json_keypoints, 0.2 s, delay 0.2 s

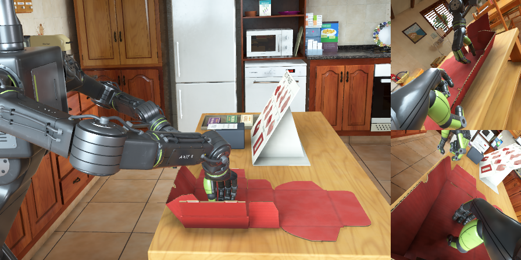R 519 -35 21, -1 1 -100, 14 99 1, 34, tips 15 22 124, 21 71 125, 4 72 125, -12 72 122, -28 74 109. L 420 161 56, 27 -22 -94, -71 61 -34, 29, tips 16 -17 107, 16 -77 108, 6 -44 75, -10 -40 66, -21 -39 60. Base. Camera 546 -1081 518, -6 96 -27, 100 5 -4
{"right": {"points": [520.6, -36.6, 141.4, 515.6, -61.9, 21.1, 523.3, -8.5, 21.7], "thumb": [15.1, 22.5, 123.9], "index": [20.8, 71.4, 125.1], "middle": [4.0, 71.5, 125.1], "ring": [-12.2, 72.1, 121.8], "little": [-27.6, 74.3, 109.2]}, "left": {"points": [388.3, 187.0, 168.6, 402.9, 175.7, 47.6, 437.5, 145.8, 64.3], "thumb": [16.3, -16.6, 106.9], "index": [16.0, -77.0, 107.5], "middle": [6.0, -43.5, 74.6], "ring": [-9.9, -40.2, 65.9], "little": [-21.1, -38.7, 59.9]}, "base": [0.0, 0.0, 0.000]}

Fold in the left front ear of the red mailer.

{"right": {"points": [520.2, -36.8, 141.6, 515.3, -62.3, 21.3, 523.0, -8.6, 21.8], "thumb": [15.2, 22.3, 123.8], "index": [21.5, 71.1, 124.9], "middle": [4.0, 70.9, 125.0], "ring": [-12.2, 71.6, 121.1], "little": [-27.6, 74.2, 109.2]}, "left": {"points": [388.3, 187.3, 164.2, 402.9, 175.8, 43.1, 437.5, 146.0, 59.9], "middle": [6.1, -43.5, 74.5], "ring": [-10.0, -40.4, 66.4], "little": [-20.9, -38.7, 59.9]}, "base": [0.0, -0.1, 0.000]}
